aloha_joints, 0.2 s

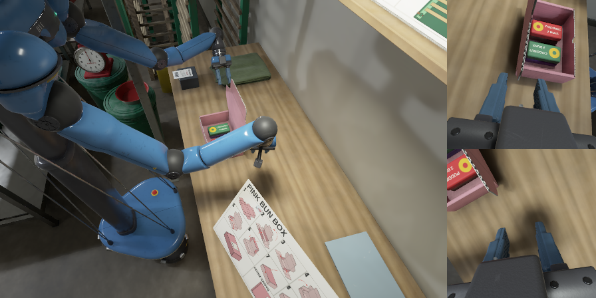R joints 10 30 88 21 -110 -70, 623 -232 216, 17 31 -94, 93 -36 5, 40. L joints 17 41 57 45 -110 -97, 630 223 200, -5 -71 -70, -100 5 3, 40. Torso joints 755. Base. Camera 324 -714 970, 18 57 -81, 95 -31 -1
[0.290, 0.717, 0.988, 0.793, -1.922, -1.692, 0.43, 0.166, 0.530, 1.541, 0.364, -1.928, -1.229, 0.43, 0.755, 0.000, 0.000, 0.000]

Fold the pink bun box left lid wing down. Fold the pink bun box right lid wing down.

[0.291, 0.721, 0.978, 0.795, -1.921, -1.695, 0.43, 0.215, 0.561, 1.404, 0.597, -1.912, -1.363, 0.43, 0.755, 0.000, 0.000, -0.001]
